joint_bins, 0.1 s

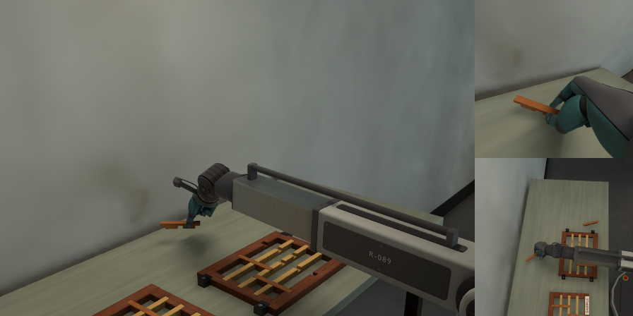R joints 2 91 222 -21 -50 63, 898 -63 70, 33 21 -92, 63 -77 5, 0, tips 15 37 122, 17 61 122, 7 32 71, -8 28 64, -17 31 56. Torso joints 554. Base. Camera -145 821 687, 66 -69 -30, -72 -69 0

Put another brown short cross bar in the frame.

129 128 120 120 123 142 0 128 128 128 128 128 128 128 128 128 128 128 128 128 128 128 128 128 128 128
